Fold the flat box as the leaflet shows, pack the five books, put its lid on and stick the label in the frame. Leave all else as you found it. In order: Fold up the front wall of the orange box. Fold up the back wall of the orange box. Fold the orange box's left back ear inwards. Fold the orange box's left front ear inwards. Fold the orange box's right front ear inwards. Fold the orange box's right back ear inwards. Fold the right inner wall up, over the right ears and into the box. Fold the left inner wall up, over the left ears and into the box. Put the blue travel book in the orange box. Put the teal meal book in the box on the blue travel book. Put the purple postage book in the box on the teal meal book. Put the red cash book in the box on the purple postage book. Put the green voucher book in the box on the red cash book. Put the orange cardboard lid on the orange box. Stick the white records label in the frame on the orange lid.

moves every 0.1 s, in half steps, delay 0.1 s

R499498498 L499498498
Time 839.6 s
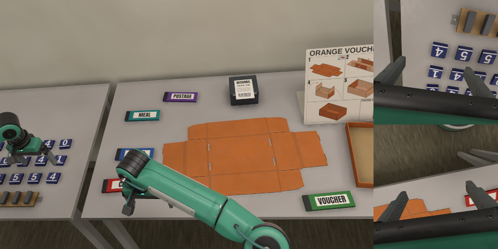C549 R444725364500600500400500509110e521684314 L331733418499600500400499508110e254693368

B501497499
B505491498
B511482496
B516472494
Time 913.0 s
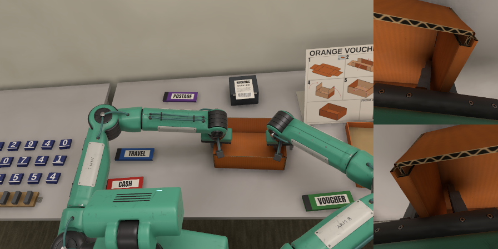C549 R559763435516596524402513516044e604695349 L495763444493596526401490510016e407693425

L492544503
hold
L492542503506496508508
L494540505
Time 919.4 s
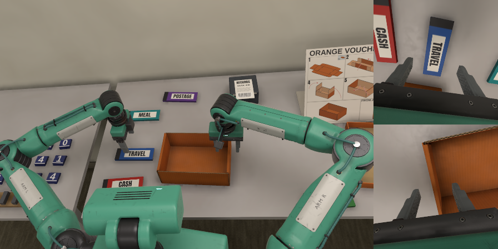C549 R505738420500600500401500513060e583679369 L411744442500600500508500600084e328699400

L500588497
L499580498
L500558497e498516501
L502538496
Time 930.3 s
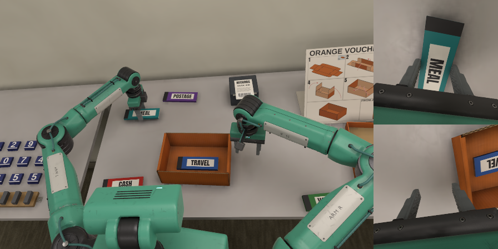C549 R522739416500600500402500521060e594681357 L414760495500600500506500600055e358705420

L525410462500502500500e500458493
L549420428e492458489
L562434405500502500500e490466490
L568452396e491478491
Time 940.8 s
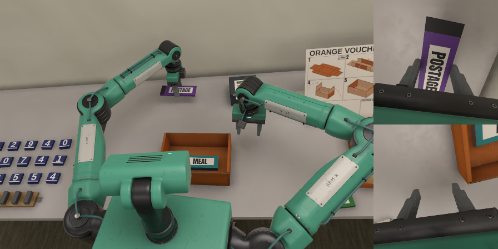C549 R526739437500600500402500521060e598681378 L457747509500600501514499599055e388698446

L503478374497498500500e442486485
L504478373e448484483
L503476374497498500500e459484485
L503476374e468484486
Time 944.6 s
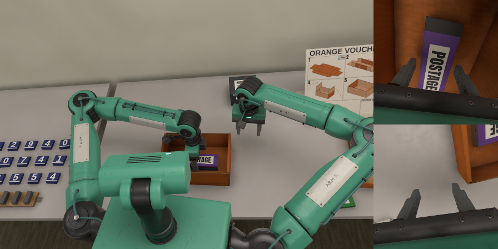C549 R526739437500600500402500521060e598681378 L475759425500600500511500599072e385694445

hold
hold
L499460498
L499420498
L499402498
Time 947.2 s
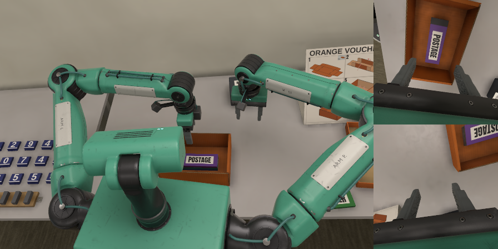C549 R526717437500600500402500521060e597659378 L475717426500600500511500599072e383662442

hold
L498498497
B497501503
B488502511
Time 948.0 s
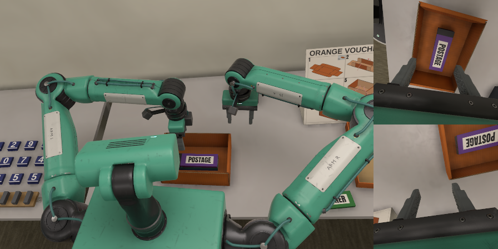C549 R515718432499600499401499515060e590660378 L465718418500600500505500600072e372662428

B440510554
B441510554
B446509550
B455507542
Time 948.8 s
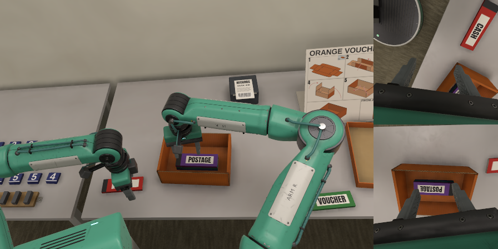C549 R472717403500600500401500489060e558660371 L427717376500600501479500598072e335662364

hold
hold
hold
hold
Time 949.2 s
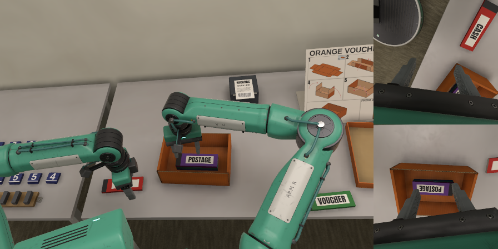C549 R472718404500600499401500489060e558660371 L427718378500600500479500598072e335662364

hold
hold
L476524528500506500503
L451548555500512500506
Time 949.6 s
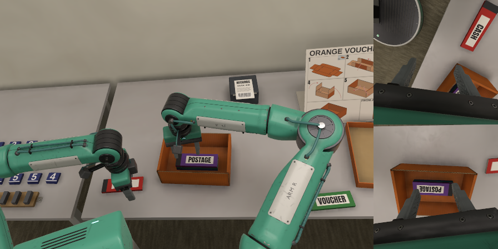C549 R472717404500600500401500489060e558660371 L427717377500600500479500598072e335662364

L437562570500514500500
L437562570500514500503e467546492
L442560569502512499500e471540491
L443558568502512499503
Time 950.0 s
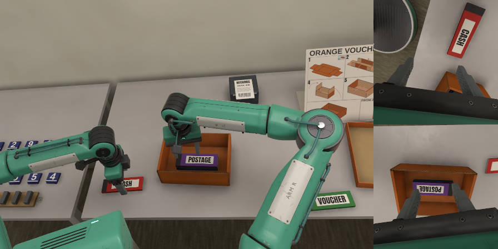C549 R472717404500600500401500489060e559660371 L416729391500600499488501599081e328672362

L442558569501514502500
L444556566501514502500
L465534540
hold
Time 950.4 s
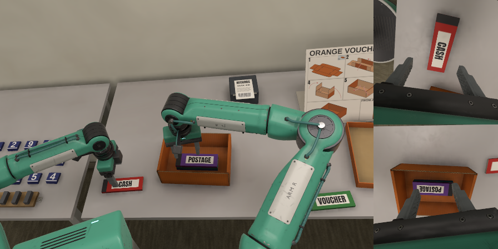C549 R472717404500600500401500489060e559660371 L403743408500600499499501600084e322682361

L500498497
hold
hold
hold
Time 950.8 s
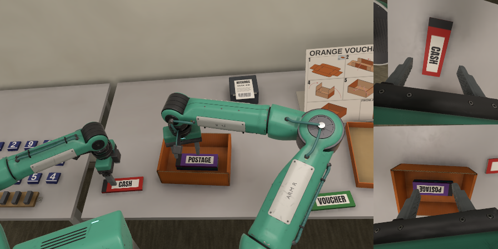C549 R472717404500600500401500489060e559660371 L402744408500600500499500600084e322682361

L500542497
L499584496e506542508
L499592496e505540506
L499570498
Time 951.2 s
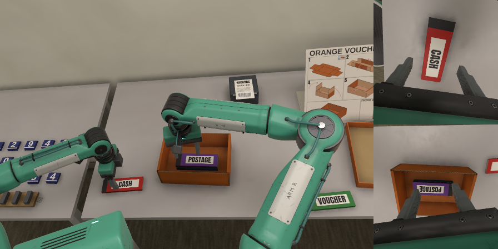C549 R472717404500600500401500489060e559660371 L402753408500600499499501600084e323686361

L500548497
L500530497
L500514497
hold
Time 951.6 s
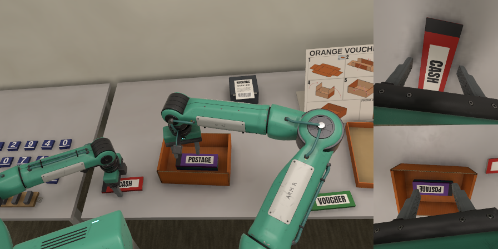C549 R472717404500600500401500489060e559660371 L402765408500600500499500600084e323691362

hold
L500498500500500500465
hold
hold
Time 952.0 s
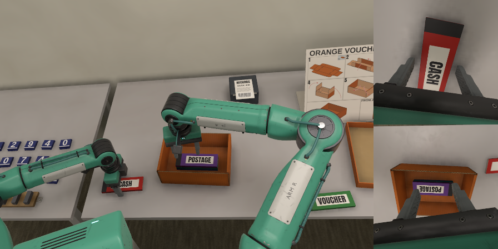C549 R472717404500600500401500489060e559660371 L402765408500600500499500600057e323692362

hold
hold
hold
R537498463500504500500 L500476497
R576498428500510500500 L500452497
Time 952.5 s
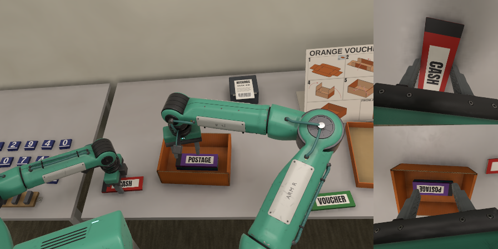C549 R472717403500600500401500489060e559660371 L402765408500600499499501600055e323692362

R597496412500512500500 L502426496
R589496418500512500500e584518425 L506412498e504458499
R554498448 L534410513500504500500e529456516
R518498480 L565418525500506500500e559460534
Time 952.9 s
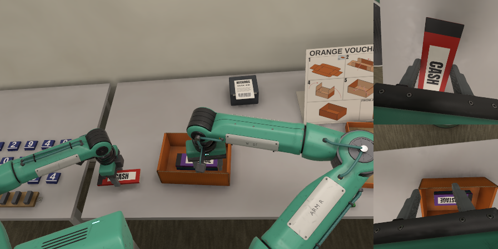C549 R491717386499600501400499498060e576663356 L403749408500600500499500600055e323685361

L588434533500506500500e581466543
L599450537500506500500e594476545
L607464536502506499500e604488545
L610472536502506499500e608494540
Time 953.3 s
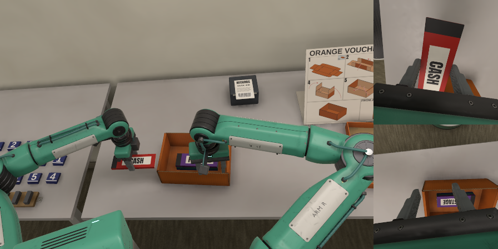C549 R491717386500600500400500498060e578664354 L423736416500600499504501600055e339678369

L610484536502506499500e615500535
L610492539502506499500e620506529
L610498539502508499500e625508523
L602500535502506499500
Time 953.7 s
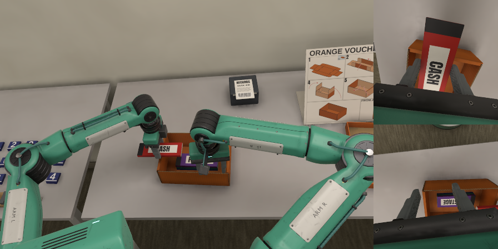C549 R492717386500600500400500498060e578664354 L450733425500600499510501600055e370677378

L564500520
hold
L496498501
hold
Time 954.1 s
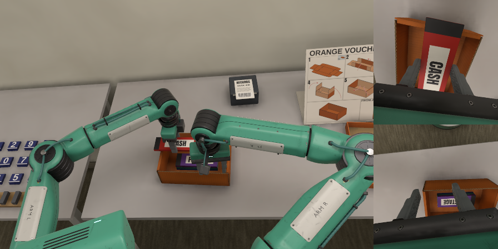C549 R492717386500600500400500498060e578664354 L459734428500600500511500599055e379678378

hold
hold
L547518490
L591540486
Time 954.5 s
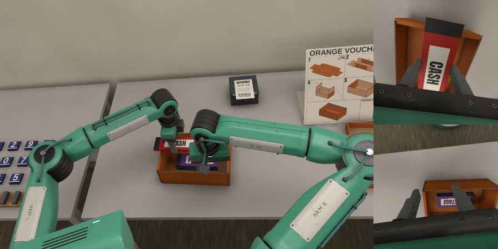C549 R491717386500600500400500498060e578664354 L462735427500600500511500599055e382679378

L585558485e585534498
L549564492e550536498
L516566495e526540501
L502564496e510538500
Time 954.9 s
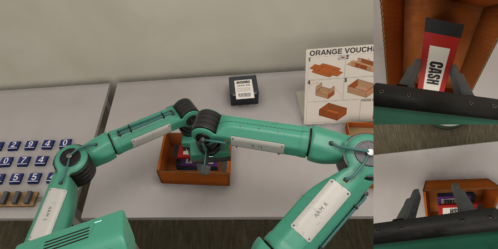C549 R492717386500600500400500498060e578663354 L475749426500600500511500599055e394687378

L499546496
L500528497500502500517
hold
hold
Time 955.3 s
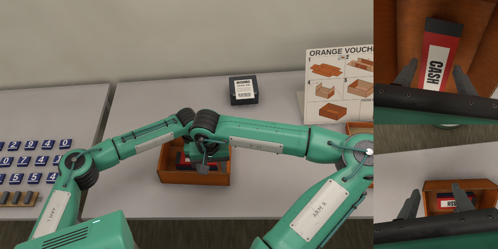C549 R492717386500600500400500498060e578664354 L475756425500600499512501599072e395691378

hold
hold
hold
R551512492500526500503 L499464498
R607528487500550500507 L499430498
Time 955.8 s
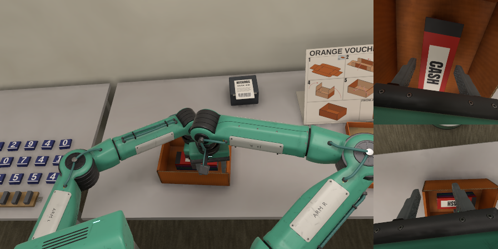C549 R495718386500600500400500505063e581666351 L475754426500600499512501599072e395690378

R632534481500560500500 L500414497
R629534480500560500503 L501422494e508458497
R624534484500560500500 L496452498
R625534486500560497504 L494482499
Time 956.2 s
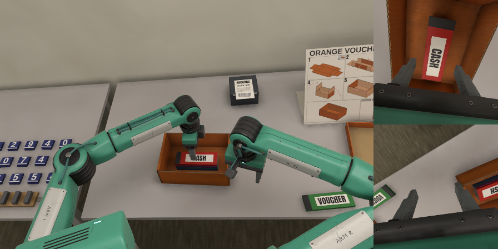C549 R520725382499600500409499542070e594677334 L475739425500600500512500599072e395683378

R627534487500558497500
R627534484499558498503
R627534484499560498500
R627534484500560497503e507552414
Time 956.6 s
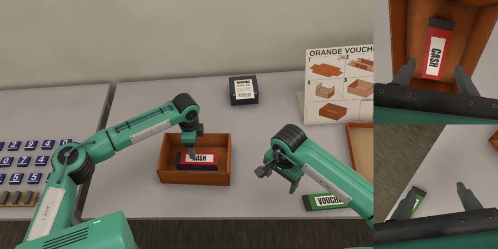C549 R547733379499600500436500577077e603691310 L475739425500600499512501599072e394681378

R627534484500560497500e502550422
R625532486500560497504e500542428
R628534486499560498500e497532441
R621532486499556498500e496522454
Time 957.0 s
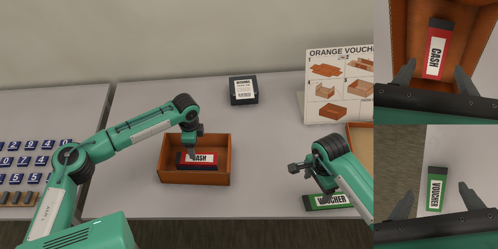C549 R574741376500600500476500597084e604702292 L475739425500600499512501599072e395682378

R575518490502534499500e497510475
R526504496e498506494
R501494502500502497500
hold
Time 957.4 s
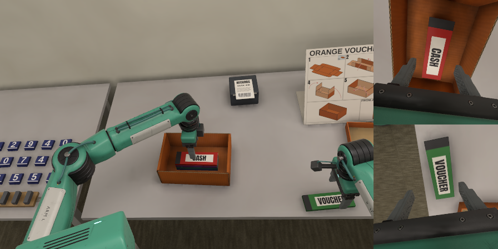C549 R588744374499600500497500600084e603706284 L475739425500600499512501599072e394681378

hold
hold
hold
R496496498 L498496497
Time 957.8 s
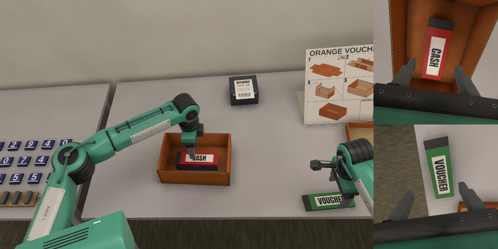C549 R588744375500600500497500600084e603706285 L475739425500600499512501599072e395681378

R494496499
hold
hold
hold
R491528511
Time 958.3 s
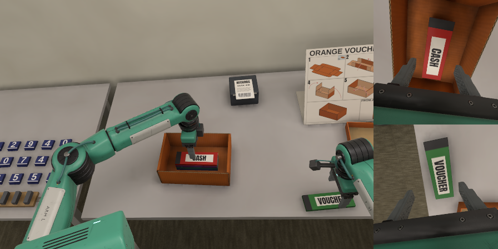C549 R587744375500600500497500600084e603706285 L475739425500600499512501599072e394681378

R483558525
R487562519
R496552505
R499546498
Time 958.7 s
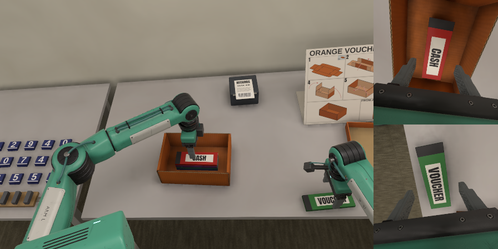C549 R585754379500600499497501600084e603703288 L475739425500600499512501599072e394681378

R499544496e500504503
R498536497
R499526498
R499512498
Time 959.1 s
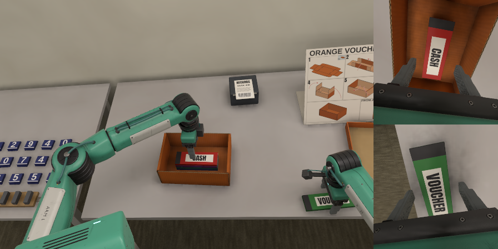C549 R585764379500600500497500600084e603703288 L475739425500600499512501599072e394681378

hold
R498498497
R498498497500502500465
hold
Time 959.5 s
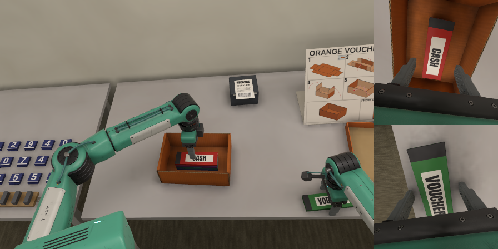C549 R585765379500600500497500600084e603703288 L475739425500600499512501599072e394681378

hold
hold
hold
hold
R499476498 L450484492500494500500
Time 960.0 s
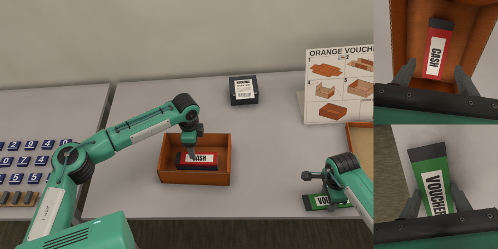C549 R585765379500600500498500600056e603703288 L475739425500600499512501599072e394681378

R499452498 L401468486500490500500
R494424499 L375460484502490499500e376474499
R490410503500506500500 L378462482500490500500e384474490
R466418515500540500500 L381462483498490501500e392476484
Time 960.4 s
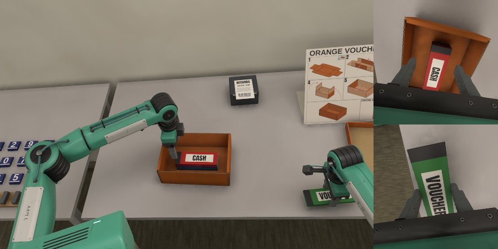C549 R585754379500600500498500600056e603703288 L456733423500600500505500600072e377678378

R434434528500576500500 L391464485498490501500e402482480
R412448539499594498500 L429478490e439488485
R405456542499598498500 L471492494e482500496
R405466542500600500500 Le503502500
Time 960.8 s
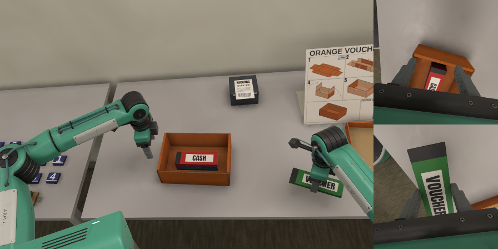C549 R570741385501600499551500586056e604698298 L437727421500600500500500600072e357673375

R403472540501600502500
R401476540501600502500
R397480542502600499500
R398486544500598500500e466444596
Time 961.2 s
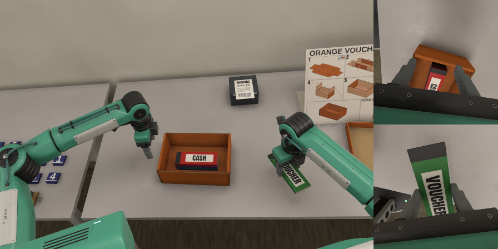C549 R550736395500600500596500530056e602689316 L438727421500600500500500600072e357673375

R400488543500598500500
R400488543502600499500
R398492544502600499500
R398494544501600502500e440456591
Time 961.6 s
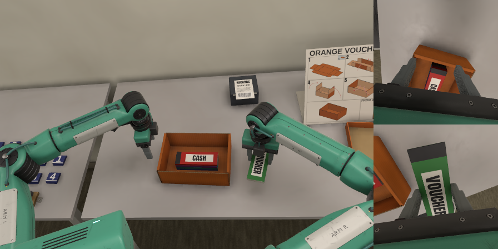C549 R528734405501600500591499459056e594678336 L438727421500600500500500600072e357673375

R398494544501600502500e433458588
R400494543502600499500e428462584
R399498541502598499500e423468581
R400498543503598500500e418472577
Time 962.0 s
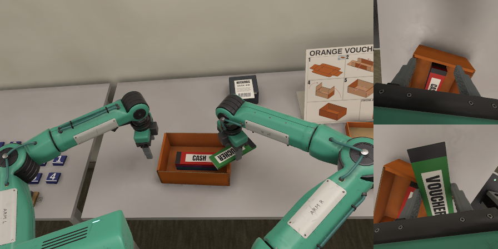C549 R504734416501600500531499405056e576667359 L438727421500600500500500600072e357673375

R406498541501592502500e421478568
R440498523501558502500e446486542
R479498505500522500500
hold
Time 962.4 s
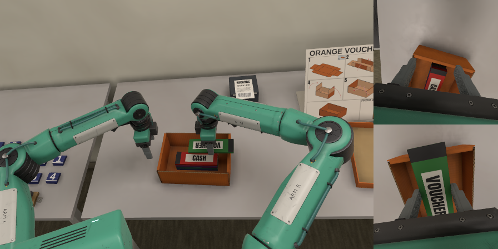C549 R491734422500600500488500401056e565664367 L437728421500600500500500600072e357673375

hold
hold
hold
hold
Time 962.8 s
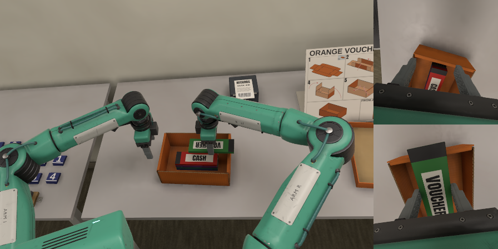C549 R491734422500600500488500401056e565664367 L438727421500600500500500600072e357673375

L497498500
hold
hold
L498500497
R498498497
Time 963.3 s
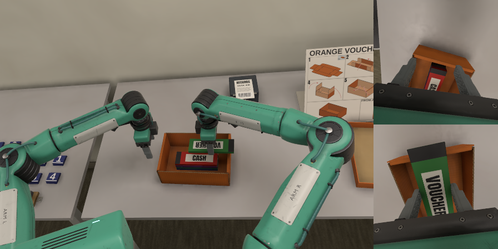C549 R492734422500600500488500401056e565664367 L437727421500600500500500600072e357673375

R472510503
R427528511
R410544516502502499500
R434552511
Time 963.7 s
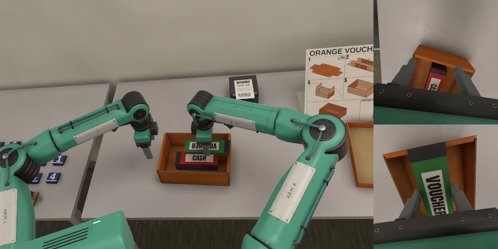C549 R485737423500600499488499401056e560664372 L438727421499600500500500600072e357673375

R467554502501500502500
R490554497 L502496496
R498546497
R499532498
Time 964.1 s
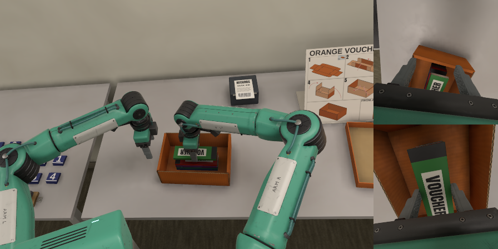C549 R476749425500600500487500401056e552669378 L437728421500600500500500600072e357673375

R499516498500500500517
R498506497
hold
hold
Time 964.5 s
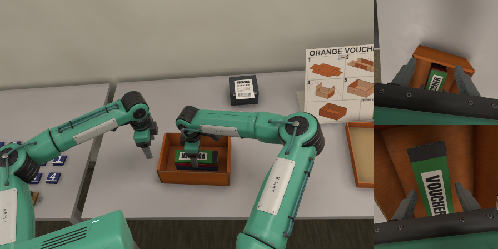C549 R476754425500600500487500401073e552672379 L437728421500600500500500600072e357673375

hold
hold
R499468498
R499440498e500470493
R499426498
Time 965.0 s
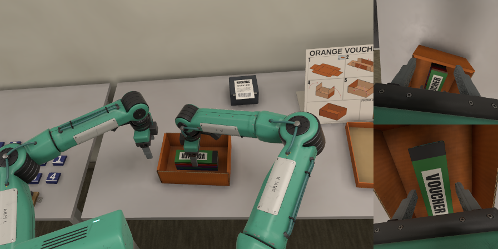C549 R476750425500600500487500401073e552671379 L437728421500600500500500600072e357673375

R506432495
R554458486
R603486475500500500497
R628498469500502500500
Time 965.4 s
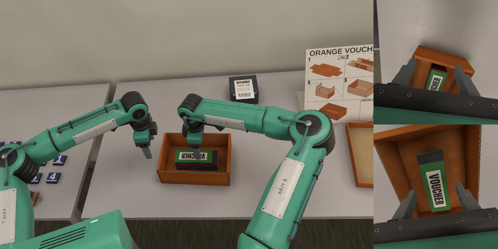C549 R483739423500600500487500401073e556665374 L437728421500600500500500600072e357673375

R630498468
R628498469e587518419
R630500468e579524418
R627498467e572530416
